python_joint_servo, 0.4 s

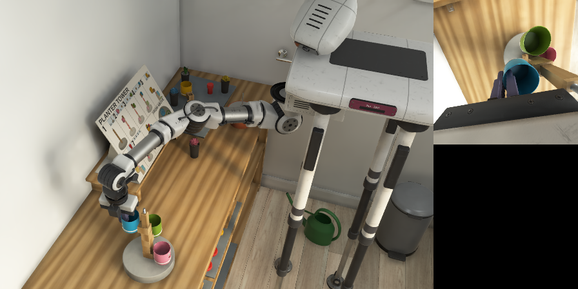R joints -31 104 -111 45 -67 93 162, 659 516 978, 0 -14 -99, -100 -1 0, 6. Torso joints 653. Base. Camera 129 1384 2164, 19 -73 -66, -96 -29 4
arm.servo_j([-0.548, 1.822, -1.942, 0.790, -1.172, 1.627, 2.830])
arm.gripper.move(0.006)
torso.move(0.653)
base.move(0.000, 0.000, 0.000)

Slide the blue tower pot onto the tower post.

arm.servo_j([-0.553, 1.821, -1.946, 0.786, -1.176, 1.631, 2.831])
arm.gripper.move(0.046)
